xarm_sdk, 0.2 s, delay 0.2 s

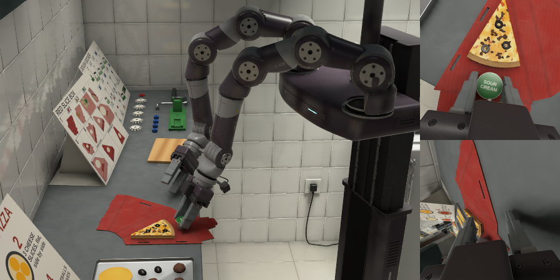R 482 -206 947, 68 46 -57, -48 -31 -82, 50. L 500 -19 930, 50 2 -87, 3 -100 -1, 40. Base. Camera 918 1355 1824, -31 -86 -41, -94 34 0
right.set_servo_cartesian([481.9, -205.9, 946.7, -124.9, 0.5, -56.3])
right.set_gripper_position(449)
left.set_servo_cartesian([499.6, -19.2, 930.3, -179.4, -29.7, 1.4])
left.set_gripper_position(360)
base.move(0.0, 0.0, 0.0)

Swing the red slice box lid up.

right.set_servo_cartesian([481.8, -205.9, 946.7, -124.9, 0.5, -56.3])
left.set_servo_cartesian([504.0, -20.9, 926.2, -179.9, -29.6, 1.6])
left.set_gripper_position(450)
base.move(0.2, 0.0, 0.0)
